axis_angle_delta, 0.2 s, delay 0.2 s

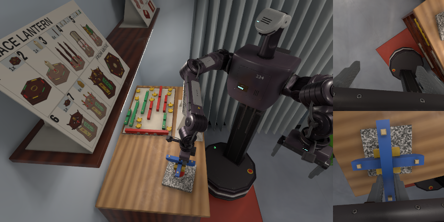R 581 -58 978, 0 0 -100, -88 -48 0, 19. L 458 306 1234, 0 1 -100, 0 -100 -1, 110. Base. Camera 981 235 1806, -50 -52 -69, -70 71 -3

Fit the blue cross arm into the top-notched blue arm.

right position: 0.0 0.0 -1.8; gripper: 0.0
left position: 0.0 0.0 0.0; rotation: -0.44 -0.90 -0.04 0.1
base: 0.0 0.0 0.0
